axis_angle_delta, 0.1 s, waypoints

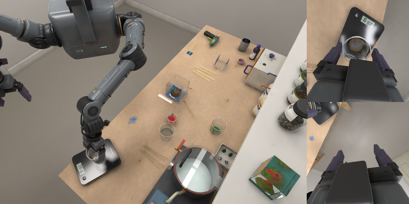R 430 -317 377, 0 0 -100, 0 -100 0, 94. L 622 -71 129, 15 -22 -96, -82 -57 0, 94. Base. Camera 998 121 1032, -54 14 -83, 24 97 1

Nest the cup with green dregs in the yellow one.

left position: 0.0 0.2 3.6; rotation: 0.21 0.98 0.00 0.4
base: 0.0 0.0 0.0
